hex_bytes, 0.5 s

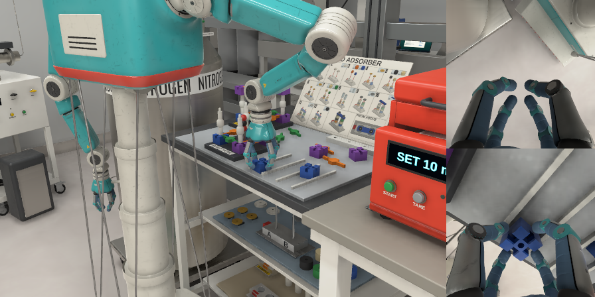R 94 466 1167, 1 100 0, 50 0 -87, 48, tips 0 -30 123, 30 0 123, 0 31 123, -30 0 123. L -489 769 1508, 0 100 0, 76 0 -64, 20, tips 0 17 123, 17 0 123, 0 -17 123, -17 0 123. Base. Camera 1361, -1 34 94, 100 4 0

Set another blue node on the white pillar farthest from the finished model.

7FE801823800800800B2D80083B7F87BC8007FE8007C87FF850800800800800800800800800D7A800800800800800800800800800800800800800800800
